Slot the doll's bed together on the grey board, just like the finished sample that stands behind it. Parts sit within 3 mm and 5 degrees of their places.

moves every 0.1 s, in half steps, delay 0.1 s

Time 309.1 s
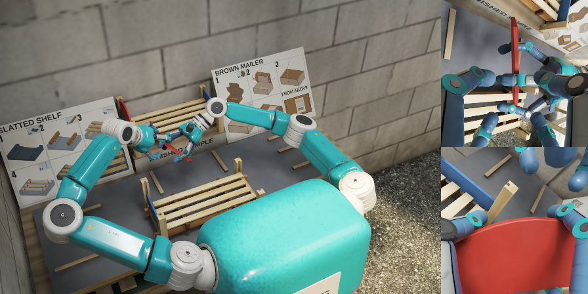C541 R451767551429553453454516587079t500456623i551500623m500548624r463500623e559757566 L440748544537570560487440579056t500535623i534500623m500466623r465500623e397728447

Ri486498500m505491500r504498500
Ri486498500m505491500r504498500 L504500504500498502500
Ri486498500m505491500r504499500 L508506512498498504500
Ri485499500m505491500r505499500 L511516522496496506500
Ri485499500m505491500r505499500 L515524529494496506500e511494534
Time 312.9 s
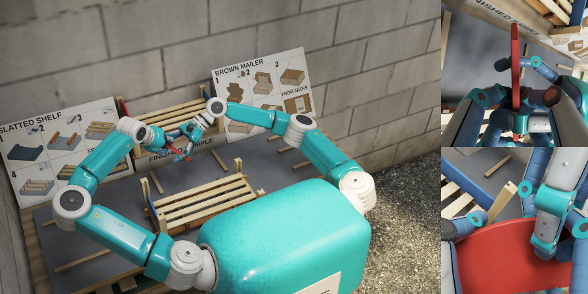C541 R451767551429553453454515587078t500456623i551500624m500547624r464500622e559757566 L445758554533574558487442581005t500510623i509500622m500492622r489500622e400729458

Ri488499500m505491500r504499500
Ri488499500m505491500r504499500
Rt501503500i488499500m503491500r504499500
Rt500502500i494500500m502496500r502500500
Rt500499500i500500501m500500501r500500499
Rt500498500i501500500m500502500r498500500
Rt500497500i502500500m500503500r497500500
Rt500497500i503500500m500503500r496500500
Rt500491500i508500500m500508500r485500500
Rt500481499i518500499m500519499r474500500
R500498498t500481500i520500498m500520499r472500500
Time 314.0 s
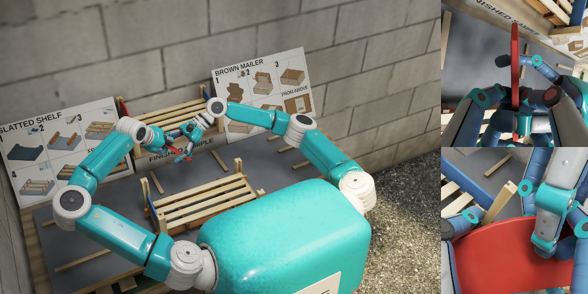C541 R451767551429553453454515587093t500448624i559500624m500555624r454500623e559757566 L445758554533574558487442581005t500510622i509500622m500491622r489500622e400729458

Rt500488500i512500499m500513499 Lt500482489i476501483m499524483r525501483
Rt500494500i503500500m500504500 Lt500485492i480501487m499520487r521501487
Rt500497500i496500501m500499500r497500500 Lt500485491i480501487m499520487r521501487
Ri495500501 Li480501487m499520487r521501487
Li480501487m499520487r521501487
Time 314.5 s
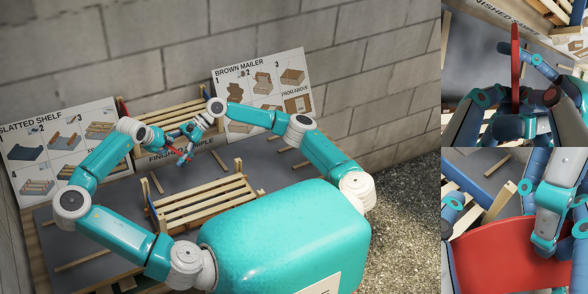C541 R451767551429553453454515587126t500431623i573500623m500570623r430500623e559757566 L445758554533574558487442581006t500510623i509500622m500491622r489500622e400729458

Li480501487m499520487r521501487
Li480502487m499520487r521502487
Li480502487m499520487r521502487
Li480502487m499520487r521502487
Li480502487m499520487r521502487
Li480502487m499520487r521502487
Li480502487m499520487r521502487
Li480502487m499520487r521502487
Li480502487m499520487r521502487
Li480502487m499520487r521502487
R502498500 Li480502487m499520487r521502487
Lt500484490i480502487m499520487r521502487
Li480502487m499520487r521502487
Li480502487m499520487r521502487
Li480502487m499520487r521502487
Li480502487m499520487r521502487
Li480502487m499520486r521502487
Li480502487m499520486r521502487
Li480503487m499520486r521503487
Li480503487m499520487r521503487
Li480503487m498520486r521503487
Li480503487m498520486r521503487
R504494500 Li480503487m498520486r521503487
R512490504 Li480503487m498520487r521503487
R522482511 Li480503487m498520487r521503487
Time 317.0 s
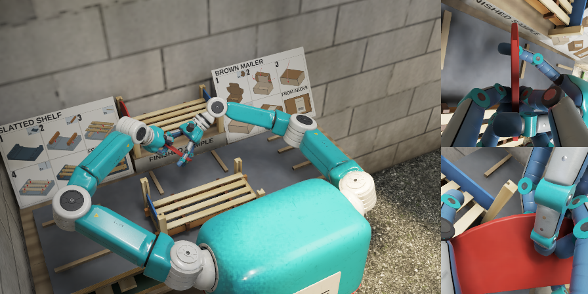C541 R452767552429553453454515587126t500430623i569500624m500569623r430500623e559757566 L445758554533574558487442581006t500510623i509500622m500491622r489500622e400729458

R531474517 Li480503488m498520487r521503487
R537470517498502498500 Li480503488m498520487r521503487
R540468513494502496500 Li480503487m498520487r521503487
R534472495484504491500 Li480503487m498520487r521503487
R523478471474510485500e520486507 Li480503487m498520487r521503487
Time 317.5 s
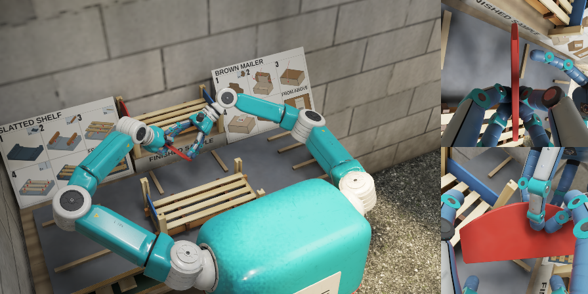C541 R461760556429552453456519588126t500430623i569500624m500569623r430500623e566755569 L445757554533574558487442581006t500510623i509500623m500491622r489500623e400729458

R514486444463514477500e510484504 L496496486496504500500i480503487m498520487r521503487
R505492422453516470500 L491492470490510500500i480503487m498520487r521503487
R499496414449518468500 L480490449484518499500i480503487m498520487r521503487
R499496420455518472500 L470490427476528499500i480503487m498520487r521503487
R500498436465514479500i499500500 L465490409470534499500t499483489i479503486m498521486r522503486
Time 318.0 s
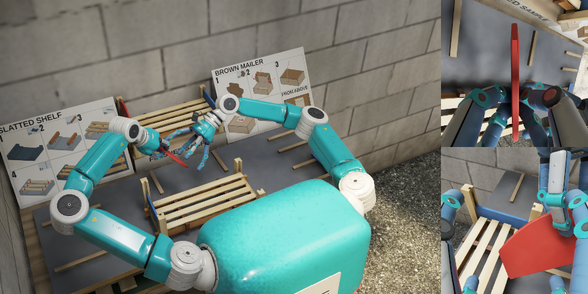C541 R463758539434548443478560577126t500430623i571500623m500569623r430500623e568752570 L442757546539579548495450587006t500510623i509500623m500491622r489500623e399730455

R499496456474508485500 L463488397466540499500t499481487i476503483m498524483r525503483
R499498474484504491500 L461490397466540497500t499479485i474503480m498526480r528503480
R500498488494502496500 L463496403468538497500t499478484i473503479m498527478r529503479e495498476
L473506419472532499500i473503479m498527479r529503479
L482512441480522499500t499479485i473503479m498527478r529503479
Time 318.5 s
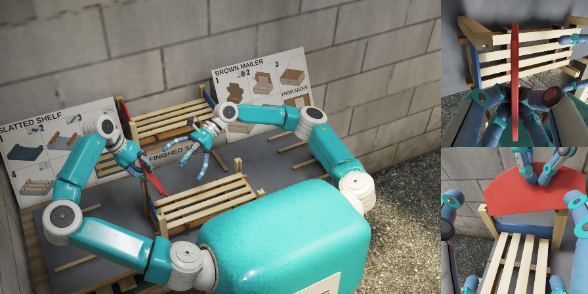C541 R463758530435545439489574566126t500430623i569500624m500569623r430500623e568752569 L433756519551586508526476593005t500510622i509500623m500491622r490500622e396730447

L489518466488514500500i473503479m498527478r529503479
L494516486t499485490i480503487m498520487r521503487
L500510494498502500500i480503487m498520487r521503487
Li480503487m498520487r521503487
Lt499484490i480503487m498520487r521503487
